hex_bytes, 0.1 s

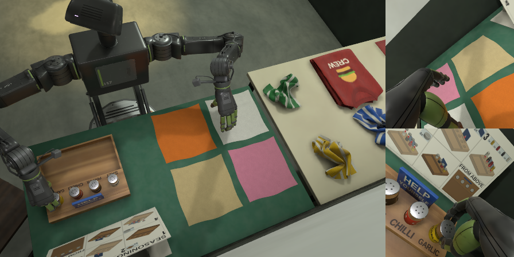R -398 1120 233, -1 100 0, 45 1 -89, 30, tips 15 23 124, 24 69 125, 7 68 125, -10 43 56, -22 42 51. L 219 1010 555, 0 100 0, -38 0 93, 96, tips 15 12 123, 21 -106 124, 4 -106 125, -13 -107 122, -28 -104 102. Base. Camera 1216, 10 89 44, 99 -11 0

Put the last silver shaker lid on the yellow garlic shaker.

7FC800810800800800D77800800800800800800800800800800800800800800800800800800800800800000800800800800800800800800800800800800800800800800800800
